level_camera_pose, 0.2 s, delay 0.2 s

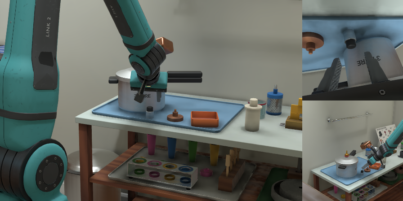R 2 409 1517, 4 71 70, -100 -2 9, 45. Camera 488, 0 27 96, 100 -1 0
R500602629504571570400498509045

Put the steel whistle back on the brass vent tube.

R501606629505569573400500507045
